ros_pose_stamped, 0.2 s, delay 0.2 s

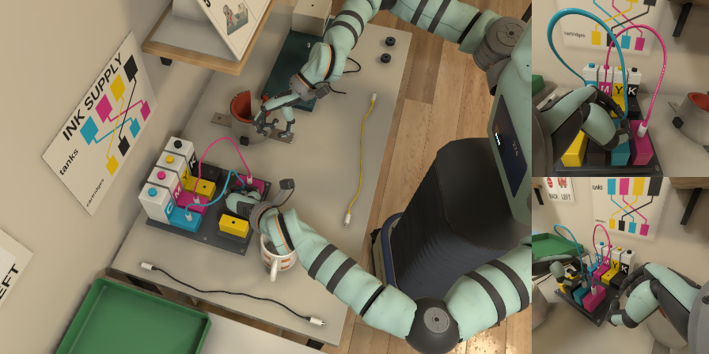R 644 -46 943, 9 64 -76, 99 -14 0, 12, tips 14 22 91, 14 57 91, 5 36 62. L 711 57 892, -1 -79 -62, -100 1 0, 0, tips 16 -28 91, 16 -44 92, 5 -37 53. Base. Camera 652 519 1739, 1 -50 -87, -100 -1 0
right_pose: {position: {x: 0.6438, y: -0.0456, z: 0.9426}, orientation: {x: -0.710, y: -0.615, z: -0.259, w: 0.225}}
right_gripper: {position: 0.0120}
right_thumb: {thumb_x: 0.0143, thumb_y: 0.0218, thumb_z: 0.0905}
right_index: {index_x: 0.0144, index_y: 0.0566, index_z: 0.0911}
right_middle: {middle_x: 0.0055, middle_y: 0.0363, middle_z: 0.0619}
left_pose: {position: {x: 0.7112, y: 0.0567, z: 0.8919}, orientation: {x: 0.632, y: -0.640, z: 0.307, w: 0.311}}
left_gripper: {position: 0.0000}
left_thumb: {thumb_x: 0.0159, thumb_y: -0.0280, thumb_z: 0.0910}
left_index: {index_x: 0.0161, index_y: -0.0435, index_z: 0.0921}
left_middle: {middle_x: 0.0053, middle_y: -0.0375, middle_z: 0.0533}
base: {forward: 0.0000, left: 0.0000, turn_left: 0.000}

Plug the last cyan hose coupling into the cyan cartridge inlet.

right_pose: {position: {x: 0.6443, y: -0.0456, z: 0.9423}, orientation: {x: -0.710, y: -0.615, z: -0.259, w: 0.225}}
right_gripper: {position: 0.0122}
right_thumb: {thumb_x: 0.0143, thumb_y: 0.0213, thumb_z: 0.0905}
right_index: {index_x: 0.0143, index_y: 0.0561, index_z: 0.0910}
right_middle: {middle_x: 0.0055, middle_y: 0.0363, middle_z: 0.0620}
left_pose: {position: {x: 0.7108, y: 0.0568, z: 0.8841}, orientation: {x: 0.632, y: -0.640, z: 0.306, w: 0.311}}
left_thumb: {thumb_x: 0.0179, thumb_y: -0.0489, thumb_z: 0.0778}
left_index: {index_x: 0.0198, index_y: -0.0257, index_z: 0.0775}
left_middle: {middle_x: 0.0053, middle_y: -0.0376, middle_z: 0.0533}
